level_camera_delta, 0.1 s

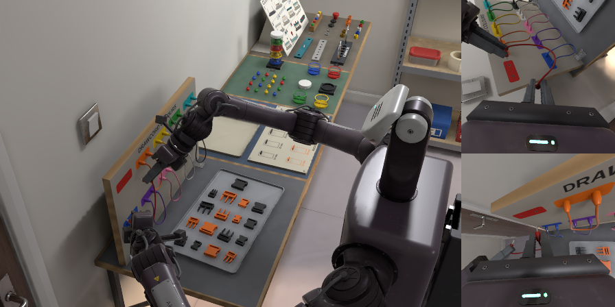R -228 984 1121, -66 73 -18, 30 47 83, 10. L -255 1025 989, -34 44 83, -6 87 -48, 11. Base. Camera 1276, 0 63 78, 100 0 0

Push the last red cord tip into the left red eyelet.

R482500507499501500490 L488480503497507520490
